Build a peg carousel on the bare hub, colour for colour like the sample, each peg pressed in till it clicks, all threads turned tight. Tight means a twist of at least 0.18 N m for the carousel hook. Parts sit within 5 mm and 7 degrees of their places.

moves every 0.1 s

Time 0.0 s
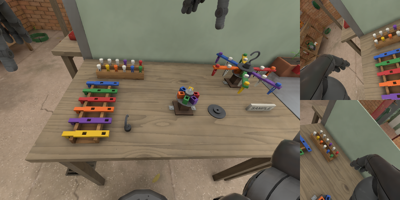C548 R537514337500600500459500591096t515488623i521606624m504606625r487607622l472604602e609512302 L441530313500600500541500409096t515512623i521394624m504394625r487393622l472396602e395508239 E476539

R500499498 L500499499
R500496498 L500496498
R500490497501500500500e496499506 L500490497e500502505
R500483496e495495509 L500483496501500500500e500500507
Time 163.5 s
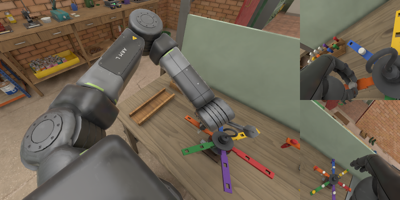C549 R630517256500600500571500571096t515488623i521606624m504606625r487607622l472604602e625523184 L561614318494600499450496414009t515467624i524444625m506441625r490457556l478458551e500533349 E545548

L501488498t502483494i498508497m499509496
Lt501486496i498507498m499508497
Lt501484494i498508497m499509496
Lt501482494i498509496
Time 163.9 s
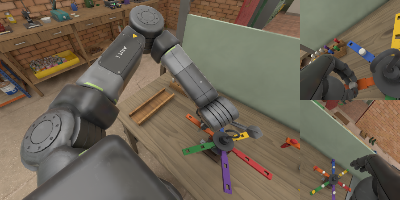C549 R629517256500600500571500571096t515488623i521606624m504606625r487607622l472604602e625523185 L561612317494600499449496414010t515467624i524444625m506441625r490457556l478458551e501531348 E545548

Lt501480493i498510496m500510496
hold
L498498501
L497500502t500485495i498507497m500508496
L497502502t500495499i499503499m500503499
L498502501t500501500i500499500m500499500
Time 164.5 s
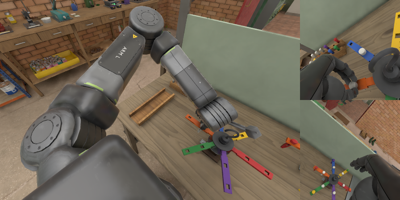C549 R629517256500600500571500571096t515488623i521606624m504606625r487607622l472604602e625523185 L561613318494600500449496414010t515468625i524444625m506441625r490457556l478458551e501532349 E545548

Lt500501500i500499500
L499497500t500501500i500498500m500498500
L499489501t500502500i500497500m500498500
L499481504t500505500i500493500m500494500r500501501l500501501
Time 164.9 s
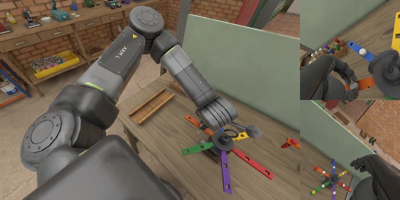C549 R630517256500600500571500571096t515488623i521606624m504606625r487607622l472604602e625523184 L561612318494600500449496414015t515470625i524441625m506439625r490457556l478458551e500531349 E545548

L500479517500501499500i500491500m500493500r500501502l500500503
L501481533500503499500r500502506l500502505
L501488546500504499500r500501504l500501503
L502495552500504499500i499499500l501502504
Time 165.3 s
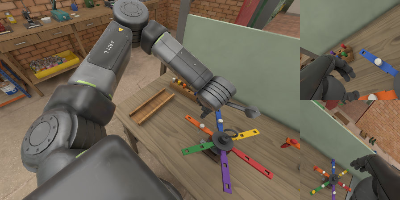C549 R630517256500600500571500571096t515488623i521606624m504606625r487607622l472604602e625523185 L562604331495600500446497416027t515475625i524433625m506432625r490459561l478460555e489528352 E545548

L503499554500504499500r500502503
L504500554500504498500l501501503
L503502553500504498500r500501503
L503503552500504499500e486505503
